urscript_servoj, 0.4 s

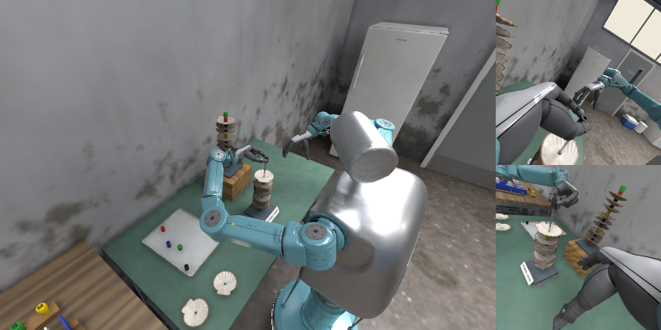R joints 105 81 -87 122 106 -57 11, 431 -254 266, -17 25 -95, 83 55 0, 96, tips 15 -13 123, 24 106 124, 7 106 125. L joints 84 24 -66 76 140 -66 10, 470 -33 348, -79 -53 -31, -55 83 -1, 4, tips 15 -33 124, 16 -60 125, 7 -45 63. Torso joints 248. Base. Camera 5 625 930, 51 -60 -61, -74 -67 4
servoj([1.8358, 1.4135, -1.5171, 2.1300, 1.8492, -0.9989, 0.1912]) # right
rq_move(0) # right
set_thumb([0.015, -0.013, 0.123]) # right
set_index([0.024, 0.106, 0.124]) # right
set_middle([0.007, 0.106, 0.125]) # right
servoj([1.4694, 0.4198, -1.1455, 1.3234, 2.4369, -1.1594, 0.1662]) # left
rq_move(245) # left
set_thumb([0.015, -0.033, 0.124]) # left
set_index([0.016, -0.060, 0.125]) # left
set_middle([0.007, -0.045, 0.063]) # left
set_torso([0.248])
set_base([0.000, 0.000, 0.0000])

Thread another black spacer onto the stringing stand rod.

set_thumb([0.015, -0.012, 0.123]) # right
set_middle([0.006, 0.106, 0.125]) # right
servoj([1.4164, 0.4164, -1.1464, 1.3142, 2.4162, -1.1576, 0.1194]) # left
rq_move(255) # left
set_thumb([0.016, -0.046, 0.120]) # left
set_index([0.018, -0.047, 0.121]) # left
